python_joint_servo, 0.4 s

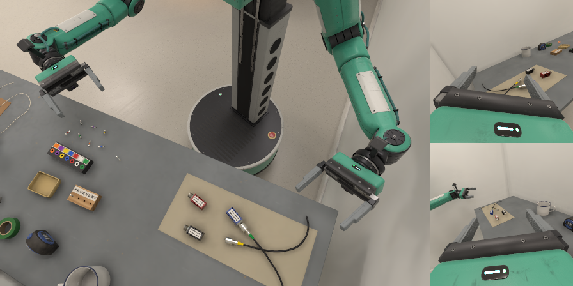R joints 13 19 -16 100 -78 68 -71, 537 -57 238, 8 99 -7, 100 -8 0, 110. L joints -33 4 56 114 110 -55 77, 315 546 199, 99 -12 -7, -14 -91 -39, 110. Torso joints 796. Base. Camera 522 478 766, -24 -33 -91, -71 70 -7
right.servo_j([0.229, 0.337, -0.283, 1.738, -1.368, 1.192, -1.233])
right.gripper.move(0.110)
left.servo_j([-0.581, 0.066, 0.975, 1.995, 1.919, -0.957, 1.345])
left.gripper.move(0.110)
torso.move(0.796)
base.move(0.000, 0.000, 0.000)

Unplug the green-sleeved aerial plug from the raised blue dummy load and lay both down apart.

right.servo_j([0.229, 0.337, -0.283, 1.737, -1.367, 1.193, -1.233])
left.servo_j([-0.581, 0.065, 0.975, 1.996, 1.918, -0.956, 1.345])
base.move(-0.005, -0.044, 0.148)
